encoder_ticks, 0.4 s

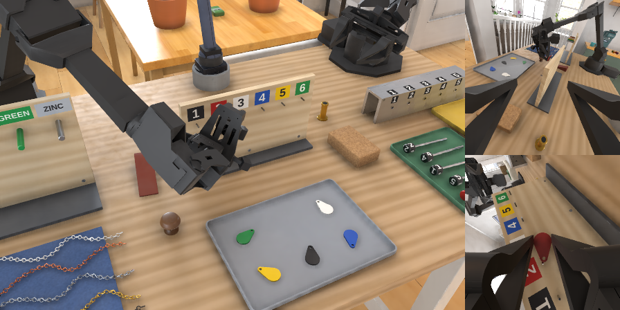R joints 28 41 78 66 96 164, 367 -97 112, -68 67 -30, 1 -41 -91, 23. L joints 30 -16 145 110 43 59, 301 181 185, 30 -91 -28, -92 -35 16, 66. Camera 906 -350 558, -70 32 -64, 41 91 1
2366,2510,2935,2800,3141,3914,23,2388,1867,3700,3297,2538,2716,66

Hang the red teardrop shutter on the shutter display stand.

2366,2510,2950,2804,3141,3911,20,2387,1867,3700,3297,2538,2716,66
